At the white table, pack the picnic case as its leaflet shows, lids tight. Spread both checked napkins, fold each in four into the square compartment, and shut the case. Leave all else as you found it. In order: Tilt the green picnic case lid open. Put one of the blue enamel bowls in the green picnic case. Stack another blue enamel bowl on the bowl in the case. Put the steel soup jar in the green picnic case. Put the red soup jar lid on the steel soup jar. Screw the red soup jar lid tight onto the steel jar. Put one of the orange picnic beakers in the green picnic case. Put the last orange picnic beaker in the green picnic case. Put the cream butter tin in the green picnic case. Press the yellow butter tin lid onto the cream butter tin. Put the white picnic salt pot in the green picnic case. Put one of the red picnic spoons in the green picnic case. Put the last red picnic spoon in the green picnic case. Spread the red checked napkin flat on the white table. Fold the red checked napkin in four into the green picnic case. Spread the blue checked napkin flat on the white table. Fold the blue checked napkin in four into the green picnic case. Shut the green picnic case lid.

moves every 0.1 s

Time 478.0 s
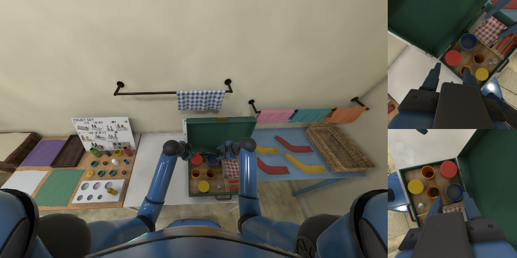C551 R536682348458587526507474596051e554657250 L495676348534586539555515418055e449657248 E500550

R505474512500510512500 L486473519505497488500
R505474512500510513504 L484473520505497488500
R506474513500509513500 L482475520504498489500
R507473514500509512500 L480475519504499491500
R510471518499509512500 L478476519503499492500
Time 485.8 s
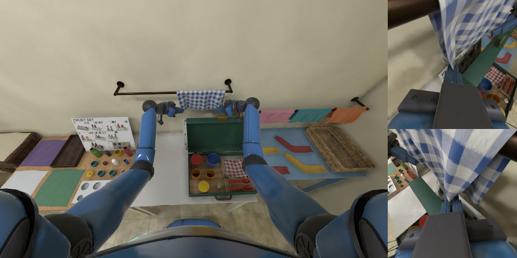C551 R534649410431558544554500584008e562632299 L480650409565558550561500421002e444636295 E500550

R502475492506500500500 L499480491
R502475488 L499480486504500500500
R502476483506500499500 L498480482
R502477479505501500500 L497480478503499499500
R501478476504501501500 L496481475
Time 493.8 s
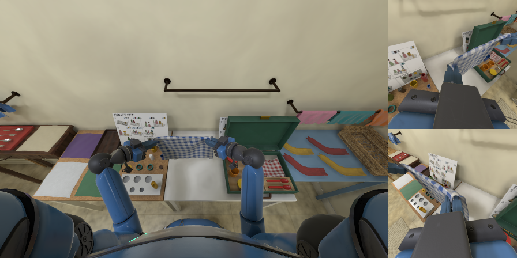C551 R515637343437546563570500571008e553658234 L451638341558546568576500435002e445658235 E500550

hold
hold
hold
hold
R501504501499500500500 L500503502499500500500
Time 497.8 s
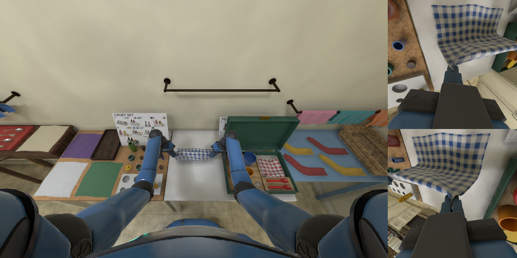C551 R529713357458590489588543519008e553649276 L464712357537592489590462479002e444648277 E500550

R502508483497501499500 L500509482497498501500
R502509482497502499500 L500509482496498502500
R501509482497502499500 L500509482496498502500
R501510481497501498500 L500510481497498502500
R502510480497501498500 L500510480497499501500
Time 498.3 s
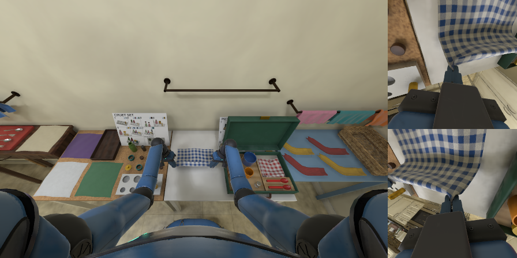C551 R529723342459589478589544511008e553651270 L465723343535591477591462487002e445651271 E500550

R502510479497502499500 L500510480497499501500
R501510479496502499500 L500510479497498502500
R501510478496501499500 L500510478497498502500
R502511477496501499500 L500510477497498501500
R502511477496501499500 L500511477496499501500
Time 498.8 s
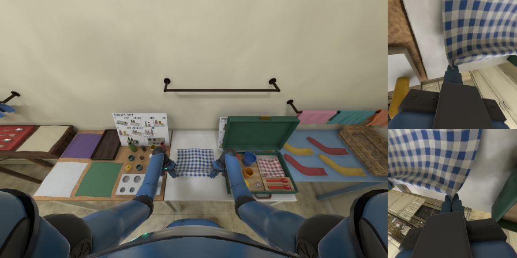C551 R530732327460586468590543503008e553654264 L465732328534588467592462494002e445654264 E500550

R501511476496501499500 L500512476495499502500
R501512476496501498500 L500512476496498502500
R501512476496501498500 L499512475496498501500
R501511476496501499500 L499512476496499501500
R501510478497501499500 L499510479497499502500
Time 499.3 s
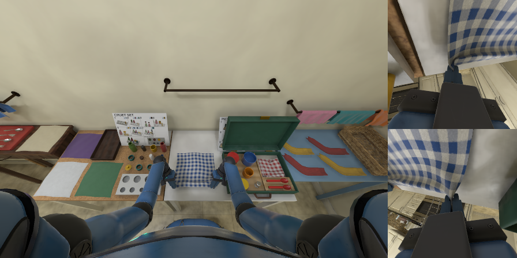C551 R530740312461582459591542496008e553655258 L466740313533584458593463500002e445655258 E500550

R501508483498501499500 L499508483498499501500
R501505489 L499505488499499501500
R501503493500500500500 L499503493
L499501497
hold
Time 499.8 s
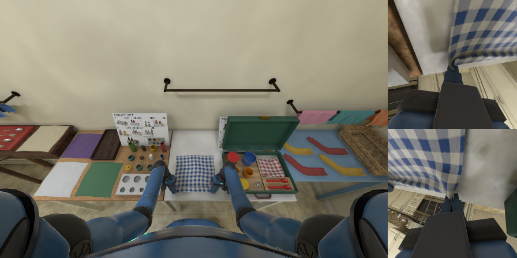C551 R530743307460581457591541494008e553656255 L466743307533583456593465502002e445656255 E500550

R501499500
hold
L499499500500500500500
R502499496500500499500 L498499496
R503500493500500499520 L497499494500500501526
R503500493 L496500493
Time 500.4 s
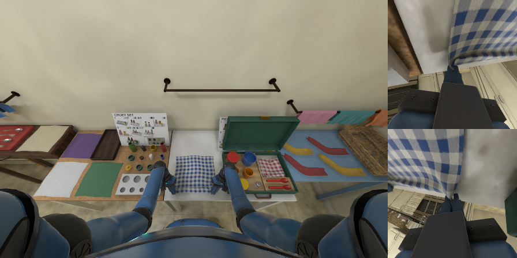C551 R530743305461581457591541494008e553656253 L465743305533583455593464502002e445656254 E500550

R503500494 L496500493
R504499495 L496500494
R502498496 L498499496
R501499495 L499498496
R501498495 L499498495
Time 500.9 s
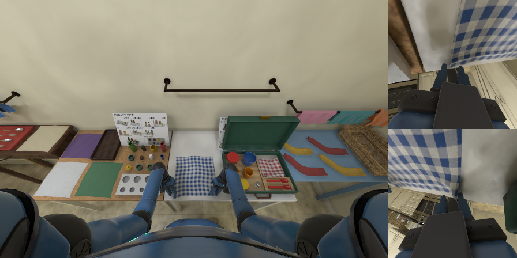C551 R531743303461581457591541494028e553657251 L464743303532583455594465502028e445657251 E500550

R502497494 L498497494
R502495494 L498495494
R502492494 L498492495
R502490495 L498490495
R502487498502496500500 L498487498502505500500
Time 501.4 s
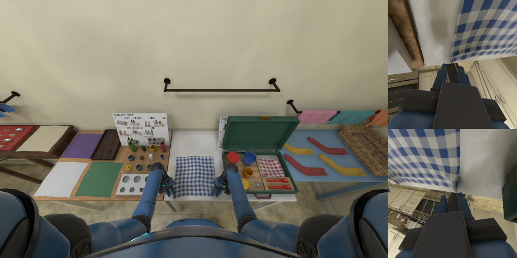C551 R532740301461582457591541494028e553657246 L463739301532583455594465502028e445657247 E500550

R501484503505490500500 L499484503504510499500
R501484505506487500500 L500484506506513499500
R501486506506486500505 L499486506506514499505
R501489508507485501500 L499489507506515499500
R500491509507484501509 L501492509507515499509
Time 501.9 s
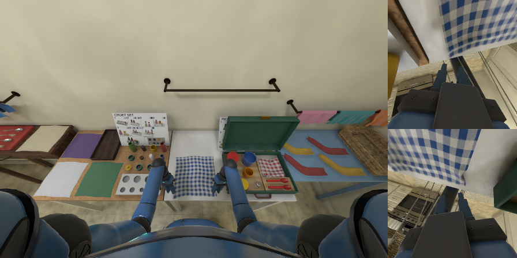C551 R533731304470586458590540518029e552658245 L462731304524587457591465479028e445657246 E500550

R500493510507484500500 L502493511507515499500
R500494511507485500504 L503494511506515499514
R499495512507485500500 L503495512506515499500
R499496513507485500504 L504496513507515499504
R499496513507485500500 L504496513507515499500
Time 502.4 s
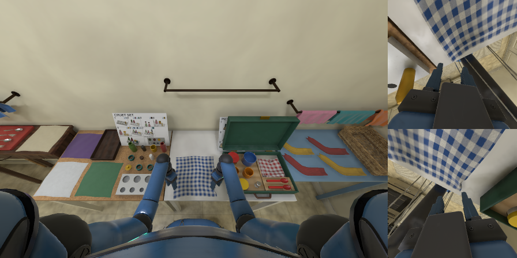C551 R533727312483591464578535552045e551657248 L464727312513592464578468447046e446657248 E500550

R499497513507485500505 L504497512507515500504
R499499513507485500500 L504499512507515499500
R499500513507485500500 L504500513507515499500
R500500512507485500500 L503500513507514499500
R500501512507485500500 L502501512506515499500
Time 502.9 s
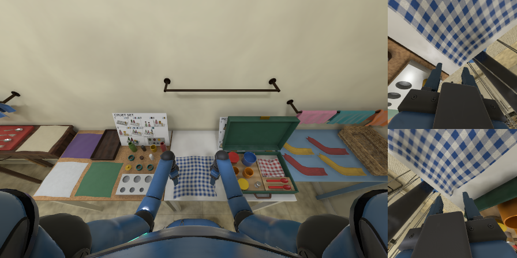C551 R533726320492596472559527576050e550657251 L466726321505596474559476423050e448657251 E500550

R500502513508485501500 L502502512506515499500
R500502513508485501500 L502502513507515500500
R500503513507485500500 L502503513507515499500
R500504513507485500500 L503504513507515499500
R500504512507485500500 L502504513507515499500
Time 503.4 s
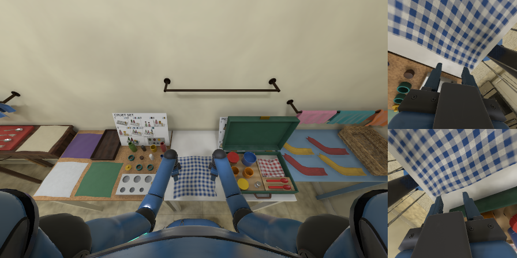C551 R533727329497599484533516593050e549656253 L467727329500599485533486407050e449656253 E500550

R500504512507485500500 L502504513507515499500
R500505513508486500500 L502505513507514499500
R500506512507486500500 L502506512507513500500
R500505510506488500500 L502505510506512500500
R500504508505491500500 L502504508504510499500
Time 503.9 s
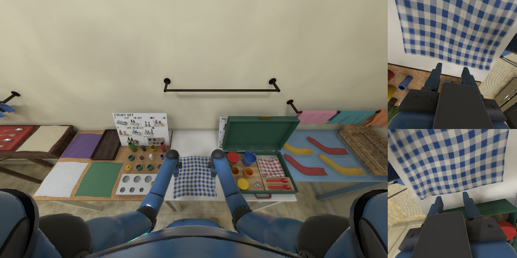C551 R533729336500600496507504600050e549656254 L468729336499600497507497400050e449656254 E500550

R499504505504494500500 L501503505503506499500
R499503502502496500500 L500503502502503500500
L500502499501502500500
R500500499
hold
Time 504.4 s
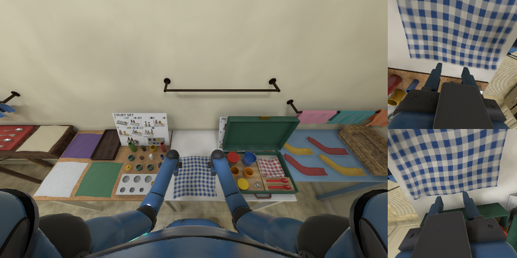C551 R533730339500600500500500600050e549656254 L468730338500600500499500400050e449656255 E500550

hold
hold
hold
L501500499
R499500498
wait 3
R500503498 L500503498
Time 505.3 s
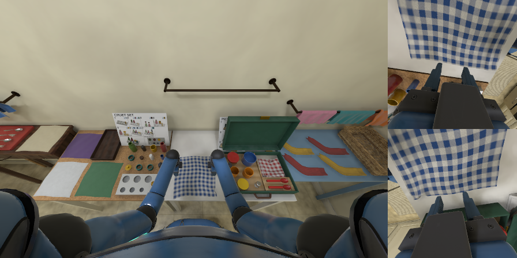C551 R533730339500600499500501600050e549656255 L468730339500600500500500400050e450656255 E500550

R500509498e496502528 L500510498e506501528
R500517499e496511528 L501517499e505510528
R500523499e496515528 L501522499e505514528
R499523499e496514528 L500522499e505513528
R499520498e496513527 L500520498e505513527
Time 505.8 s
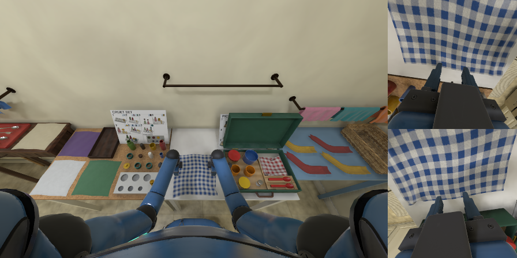C551 R532731339500600500500500600050e549656255 L468731339500600500500500400050e450656256 E500550

R500513498e496508526 L500513498e505507526
hold
hold
hold
hold
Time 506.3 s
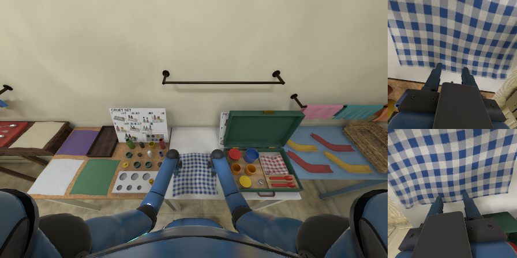C551 R533730339500600500500500600050e549656255 L468730339500600500500500400050e450656256 E500550

hold
R500503498 L500503498
R500506497 L500506497
R501509496 L500509496
R501510496501499500500 L500510496
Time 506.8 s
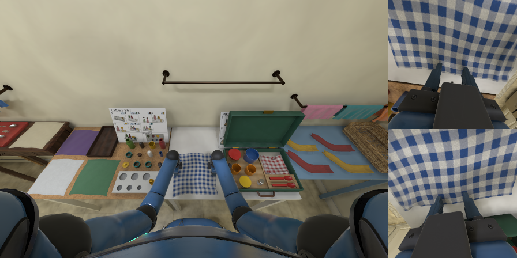C551 R533733338500600500500500600050e549656255 L468733338500600500500500400050e450656256 E500550

R501508497 L500509496
R501506497 L501506497
hold
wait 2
L500501498
R500502498 L500502498
